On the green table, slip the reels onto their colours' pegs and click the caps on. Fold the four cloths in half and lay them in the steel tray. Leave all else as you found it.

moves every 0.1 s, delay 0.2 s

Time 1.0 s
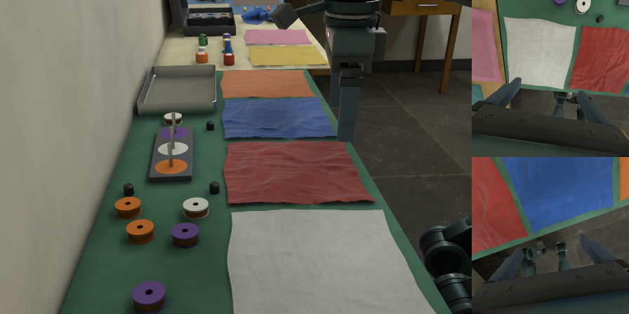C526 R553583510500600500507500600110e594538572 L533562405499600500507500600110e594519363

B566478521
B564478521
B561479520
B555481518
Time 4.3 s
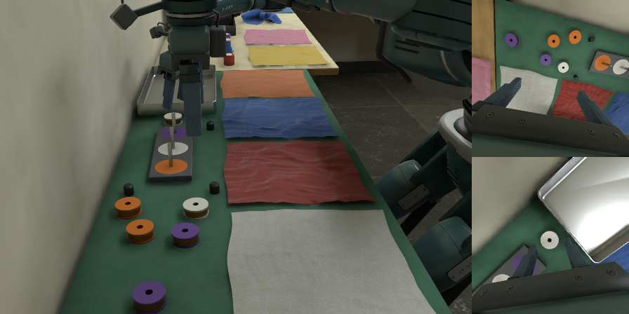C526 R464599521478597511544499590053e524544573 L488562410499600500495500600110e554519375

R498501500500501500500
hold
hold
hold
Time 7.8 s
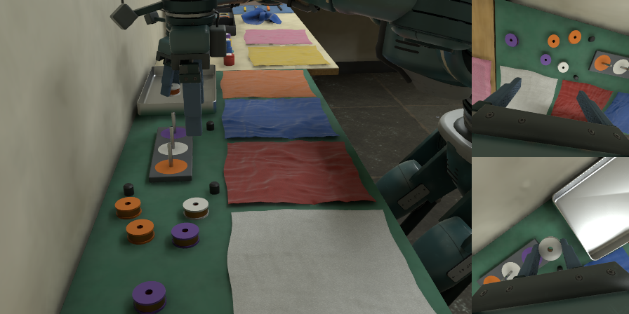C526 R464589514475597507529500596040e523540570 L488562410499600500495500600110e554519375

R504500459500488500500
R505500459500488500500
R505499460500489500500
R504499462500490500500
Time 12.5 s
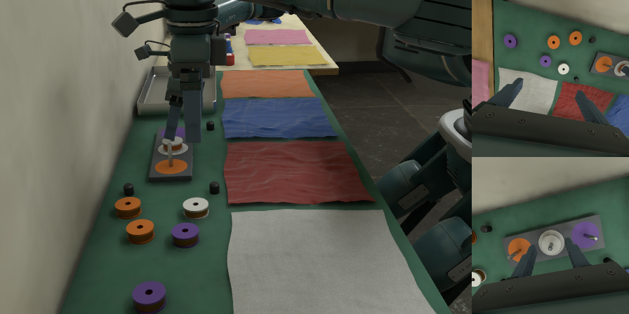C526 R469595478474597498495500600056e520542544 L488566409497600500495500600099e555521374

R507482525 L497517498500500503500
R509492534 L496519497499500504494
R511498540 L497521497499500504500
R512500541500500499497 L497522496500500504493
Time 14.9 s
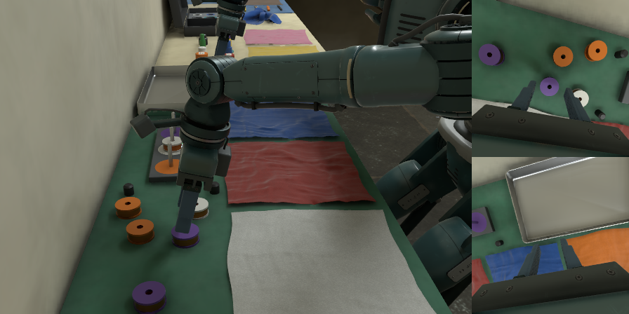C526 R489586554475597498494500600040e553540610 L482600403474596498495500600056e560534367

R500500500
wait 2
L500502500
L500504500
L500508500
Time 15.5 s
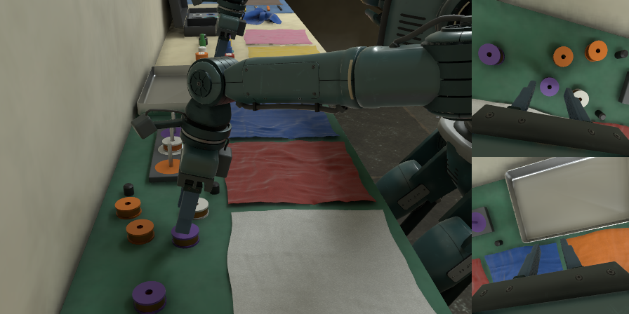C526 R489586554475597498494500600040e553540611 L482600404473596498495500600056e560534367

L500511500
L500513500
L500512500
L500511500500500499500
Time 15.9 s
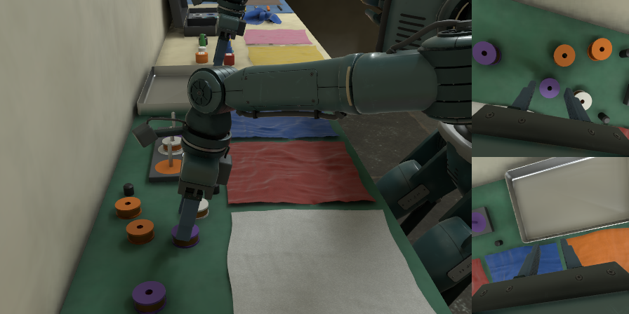C526 R489586554475597498494500600040e553540610 L482605404473596498495500600056e560536367

L500508500
L500506500
L500504500
hold
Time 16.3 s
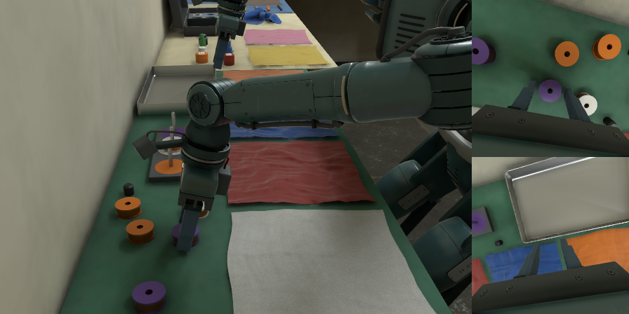C526 R489586554475597498494500600040e553540610 L482608404474597498495500600056e559537368

hold
L500500500500500500477
hold
hold
hold
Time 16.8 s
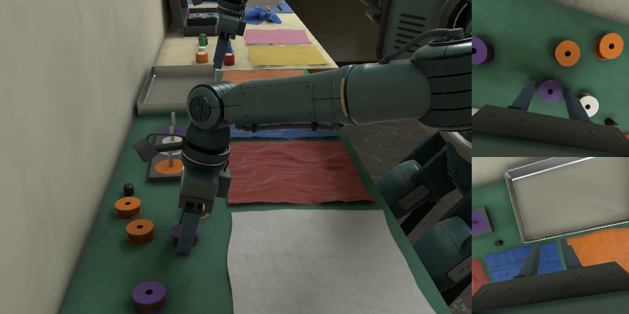C526 R489586554475597498494500600040e553540610 L482609404474597498495500600051e559537368

hold
hold
L500500500500500500492
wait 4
L500497501
L499493503
L499487505
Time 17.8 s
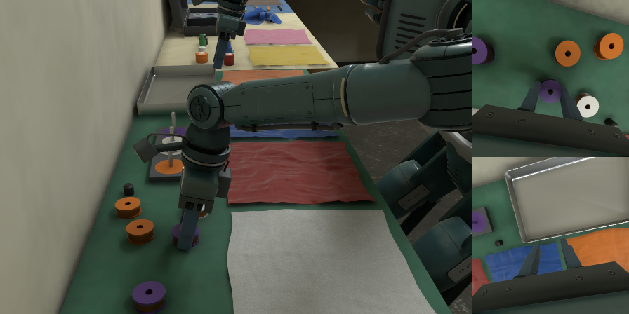C526 R489586554475597498494500600040e553540610 L482609404474597498495500600038e559537368

L499481507
L498473509
L498468511
L497467515500501500500
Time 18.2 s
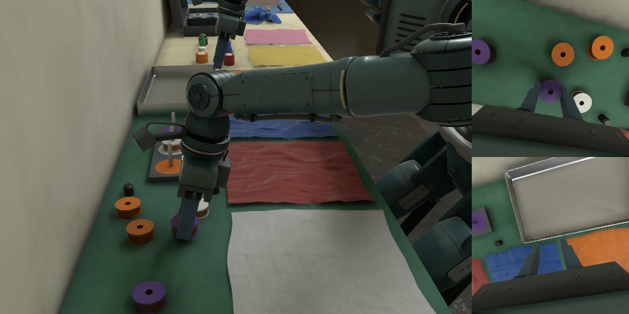C526 R489586554475597498494500600040e553540610 L481603406474597498495500600038e558535369

L496468521e492485508
L495476530500501500500e486486513
L494485538500502500500e481489518
L493494543500503500500
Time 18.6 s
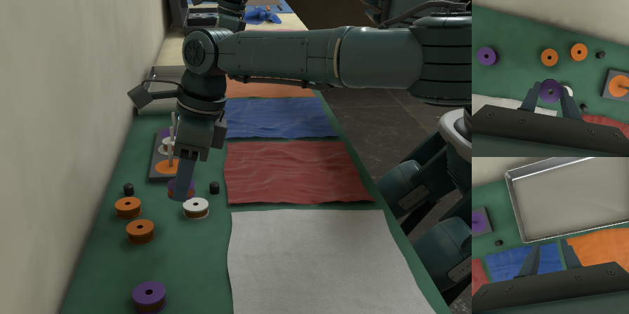C526 R489586554475597498494500600040e553539610 L480589413474597499496500600038e555529372

L492498545500503500500
L493500547501502500500
L493500548501502500500
L493500547500503500500
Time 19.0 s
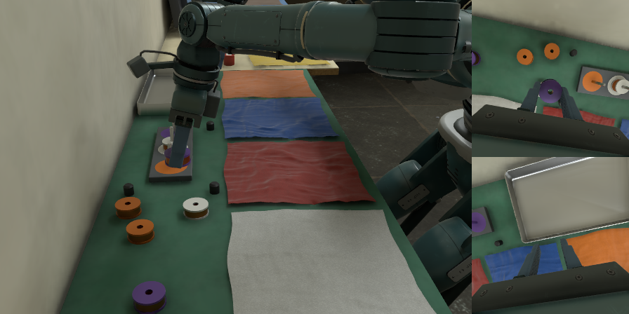C526 R489586554475597498494500600040e553540610 L477587431474597499499501600038e545527382

L493500547500503500500
L493500547500503500500
L492500547500503500500e482498536
L492500547500503501500e483497539
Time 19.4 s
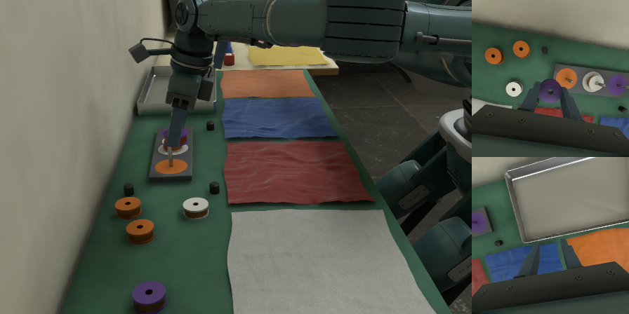C526 R489586554475597498494500600040e553540610 L474587451475597501503500600038e535527396

L493500547500503501500
L493500547500503500500
L493500546
L493500543501502500500
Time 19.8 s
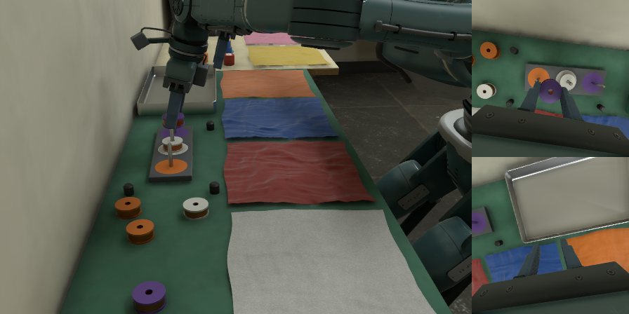C526 R489586554475597498494500600040e553540610 L470587473475597501508501600038e529527412

L494499539501503501500
L495499535
L495500530500502500500
L496502525
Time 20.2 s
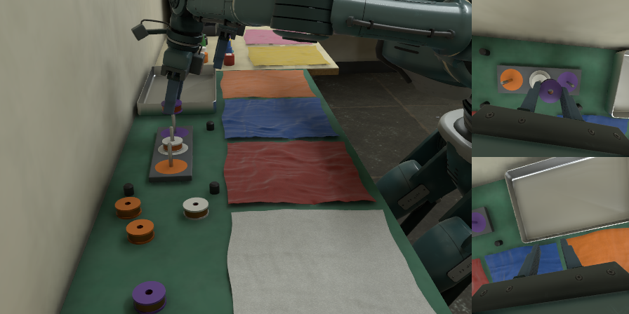C526 R489586554475597498494500600040e553540610 L468587488475597503511500599038e526529428

L497504518500501500500
L499507511
L499510504
L499509500
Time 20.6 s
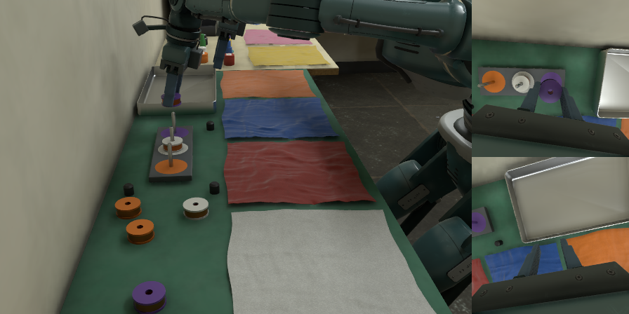C526 R489586554475597498494500600040e553540610 L466589498475597503512500599038e526531437

L500506499
L500503500
L500501500
hold
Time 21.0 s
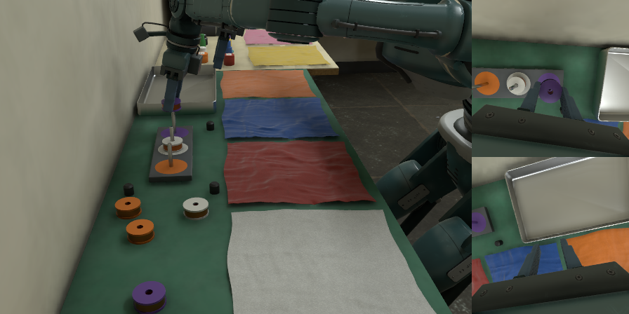C526 R489586554475597498494500600040e553540610 L466591498475597503512500599038e526532437

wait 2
L501501499
L502503499500500501500
L502505500
L501507500
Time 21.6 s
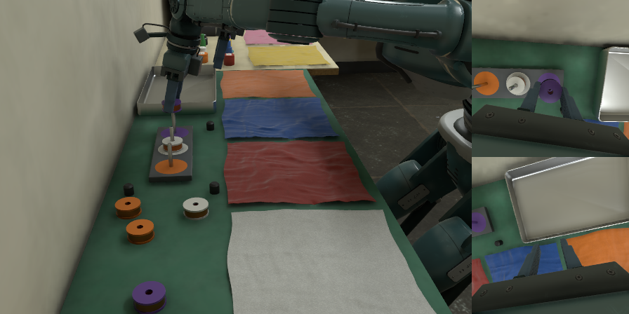C526 R489586554475597498494500600040e553540610 L466592498475597503512500599038e525532437

L500508500
L500508500
L500509500
L500511500
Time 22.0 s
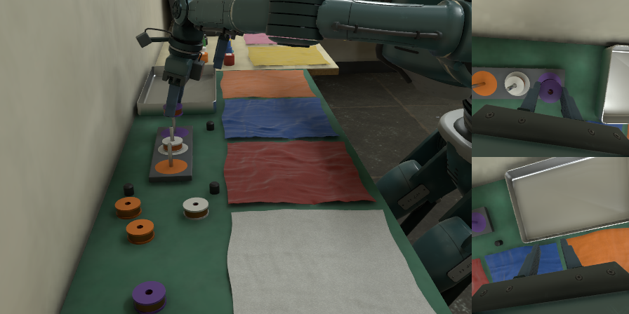C526 R489586554475597498494500600040e553540610 L467595498474597503512500599038e525534436

L500512500
L500512500
L500512500
L500512500
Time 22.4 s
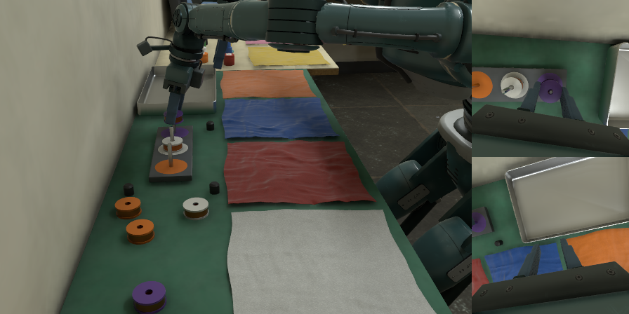C526 R489586554475597498494500600040e553540610 L467600498474597503512500599038e525536437

L500511500
L500508500
L500505500
hold
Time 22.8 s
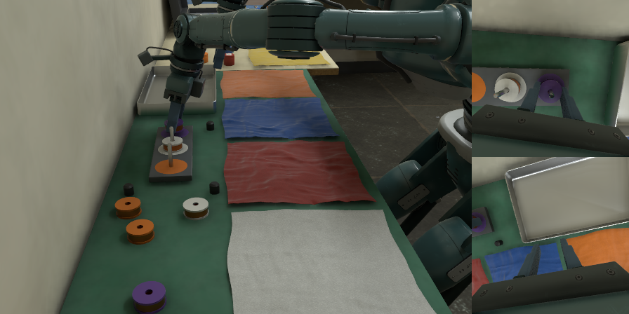C526 R489586554475597498494500600040e553540610 L467604498474597503512500599038e525539437

hold
hold
L501499500500500500518
hold
L500500500
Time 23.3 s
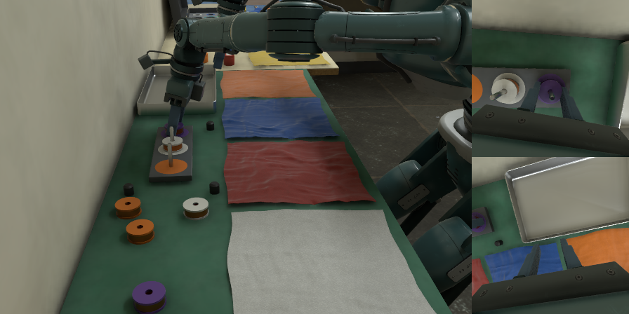C526 R489586554475597498494500600040e553540610 L467605498474597503512500599038e525539437

hold
hold
hold
hold
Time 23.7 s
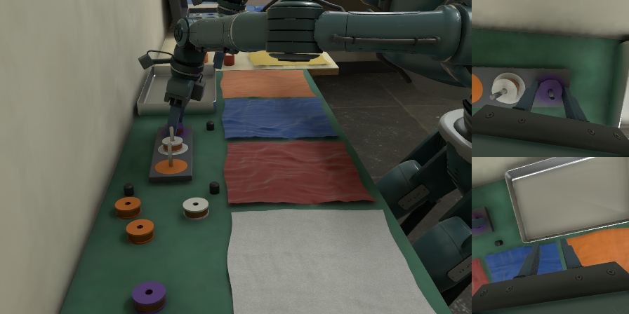C526 R489586554475597498494500600040e553540610 L467605498474597503512500599056e525539437

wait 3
L500497500
L500493500
L500487500
L500482500
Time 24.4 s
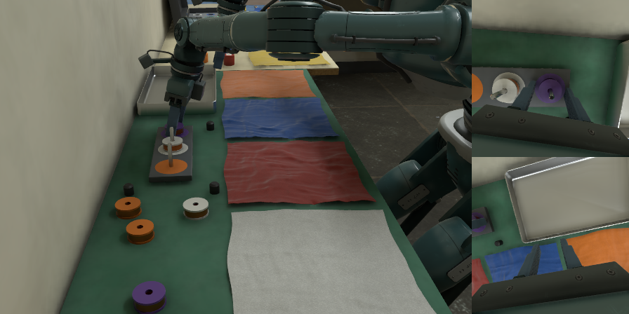C526 R489586554475597498494500600040e553540610 L467604498474597503512500599056e525538437

L499475500
L500470498
L502471492
L503475484500499500500
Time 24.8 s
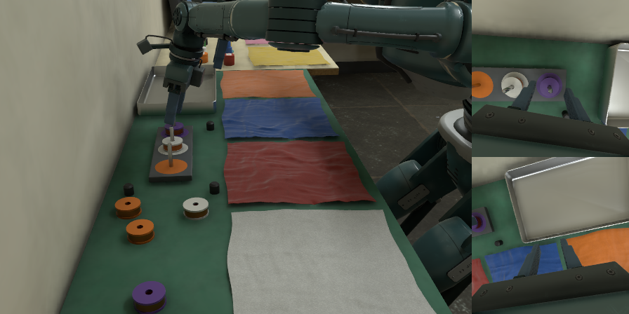C526 R489586554475597498494500600040e553540610 L467594498474597503512500599056e525533436

L506484472500497500500
L508493462500497500500
L509499456500497500500
L510500455500496499500
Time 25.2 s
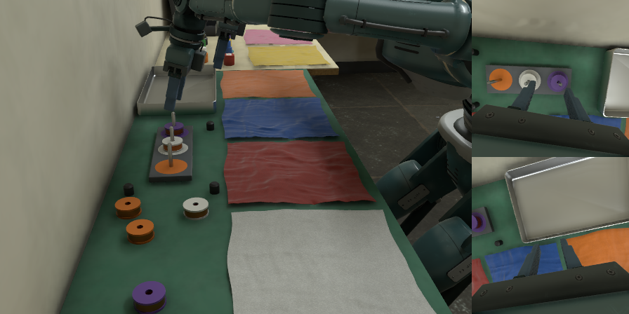C526 R489586554475597498494500600040e553540611 L469587487474596502510500600056e526528424

L510500455499496499500e511493459
L510500455499496500500e512493462
L510501456500496500500e514496462
L510501456500496500500
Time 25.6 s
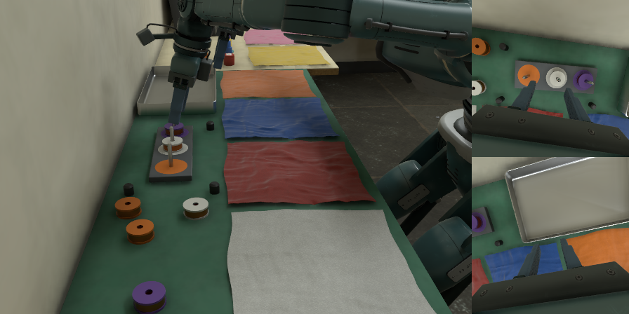C526 R489586554475597498494500600040e553540611 L474587468474596501504501600056e531526407

L509500456500497499500
L509500456500497499500
L510502456500496500500
L510505457500497500500
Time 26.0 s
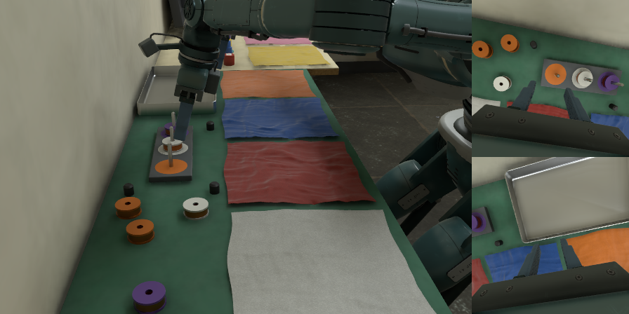C526 R489586554475597498494500600040e553540611 L478587450474597500499500600056e538526391

L509511460500498500500
L508517464
L508522469500499499500
L506523472
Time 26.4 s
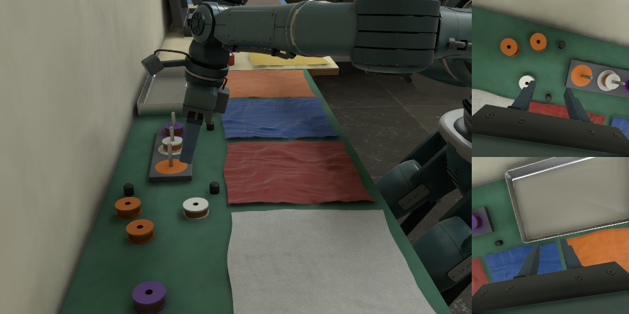C526 R489586554475597498494500600040e553540611 L482591433474596499496500600056e547529379

L505522479
L504522484e507505493
L502520491e503503497
L501518495e500507499
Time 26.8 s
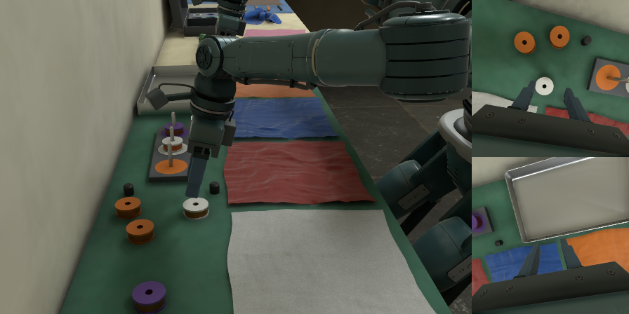C526 R489586554475597498494500600040e553540611 L484601424474597499495500600056e552532374

L500516498e499507500
L500514499
L500509500
L500505501
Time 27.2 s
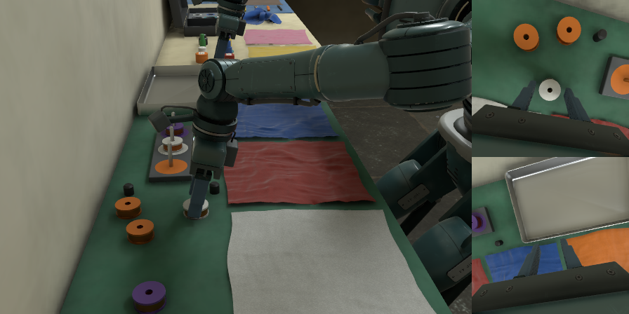C526 R489586554475597498494500600040e553540610 L484608422474597499495500600056e552535374

hold
hold
hold
hold
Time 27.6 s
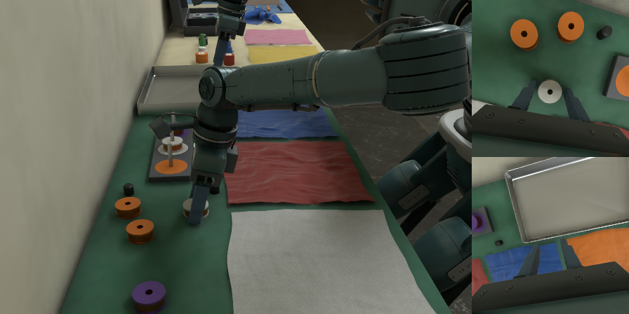C526 R489586554475597498494500600040e553540610 L484609423474597499495500600056e551535374

hold
L500500500500500500477
hold
hold
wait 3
